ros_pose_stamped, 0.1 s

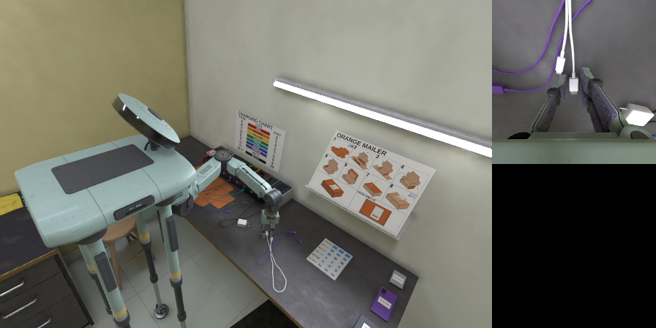R 584 -267 780, 0 0 -100, -74 67 0, 23. Base. Camera -204 -777 1808, 63 56 -55, 70 -71 8
pose: {position: {x: 0.5836, y: -0.2675, z: 0.7802}, orientation: {x: -0.406, y: 0.914, z: -0.002, w: 0.000}}
gripper: {position: 0.0230}
base: {forward: 0.0000, left: 0.0000, turn_left: 0.000}

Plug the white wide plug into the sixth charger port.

pose: {position: {x: 0.5814, y: -0.2697, z: 0.7802}, orientation: {x: -0.406, y: 0.914, z: -0.002, w: 0.000}}
gripper: {position: 0.0000}
base: {forward: -0.0001, left: 0.0000, turn_left: 0.000}
